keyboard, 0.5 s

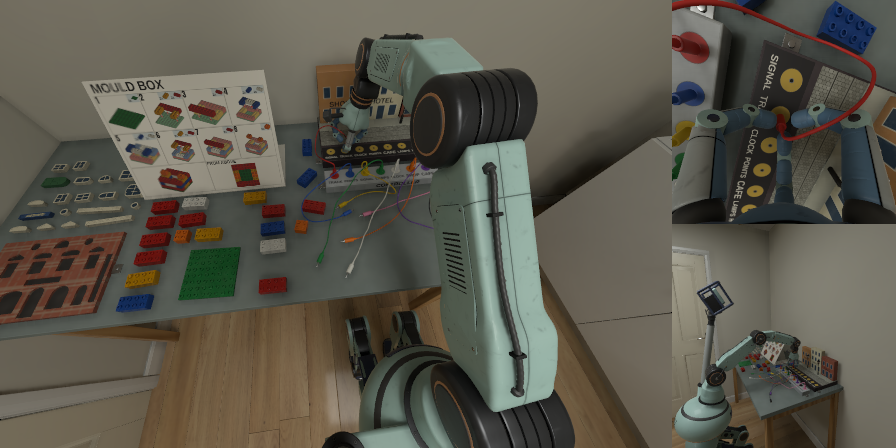R 29 499 583, -24 97 4, 8 -2 100, 20, tips 0 -18 132, 16 9 133, -16 9 133. Base. Camera 552, 0 87 50, 100 0 0

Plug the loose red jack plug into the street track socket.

> d1 r7 k2 l11 x1 index -1 0 0
